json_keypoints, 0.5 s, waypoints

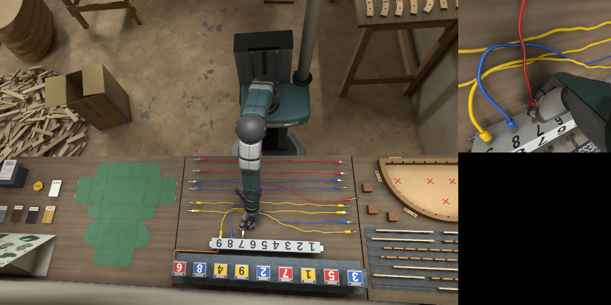R 593 -100 29, 67 -57 -48, 0 65 -76, 0, tips 16 37 124, 16 56 124, 7 44 71. Base. Camera 755 30 1388, -37 -14 -92, -5 99 -14
{"arm": {"points": [512.9, -32.1, 86.5, 593.5, -106.5, 36.9, 593.5, -93.6, 21.6], "thumb": [15.6, 36.5, 123.6], "index": [16.1, 56.5, 124.4], "middle": [6.7, 43.6, 70.9]}, "base": [0.0, 0.0, 0.000]}

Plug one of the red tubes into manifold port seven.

{"arm": {"points": [520.3, -31.9, 93.5, 600.9, -106.3, 44.0, 601.0, -93.5, 28.7], "thumb": [16.5, 47.5, 120.6], "index": [18.3, 46.5, 121.4], "middle": [6.7, 43.6, 66.0]}}
